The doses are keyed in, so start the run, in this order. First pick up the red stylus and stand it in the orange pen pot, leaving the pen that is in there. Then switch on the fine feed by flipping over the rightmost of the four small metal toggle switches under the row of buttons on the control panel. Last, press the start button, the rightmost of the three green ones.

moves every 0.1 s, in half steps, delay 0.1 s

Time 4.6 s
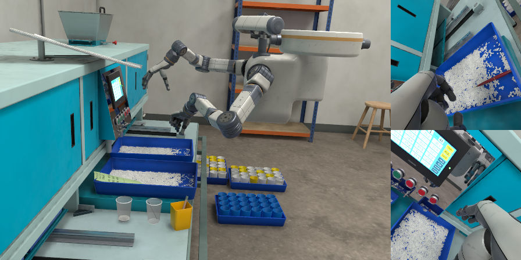C516 R458579695501600501400501506096t515488623i521606624m504606625r487607622l472604602e518552749 L487630664469595495529504404011t517472607i518435608m506457574r490460566l479461559e534594583

L510574570495524504500
L509568563495522504500
L507560558498520505500
L505550548497518503500
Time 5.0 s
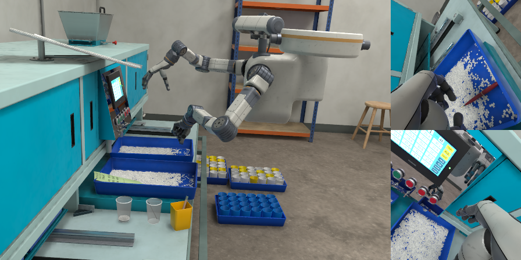C516 R458579695501600501400501506096t515488623i521606624m504606625r487607622l472604602e518552749 L489645679465593497512501401011t517472607i518435608m506457574r490460566l479461559e532600596

L505540537497514503500
L505528526499510503500
L503518516501506502500
L499508509
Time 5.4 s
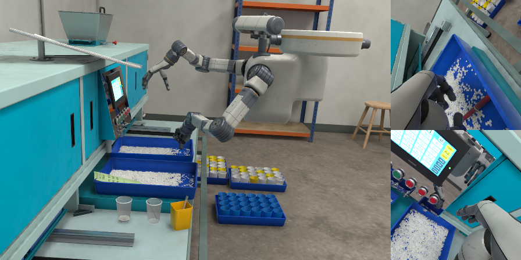C516 R458579695501600501400501506096t515488623i521606624m504606625r487607622l472604602e518552749 L490653687462593499502500400011t517472607i518435608m506457574r490460566l479461559e531602601

hold
hold
hold
L498524496
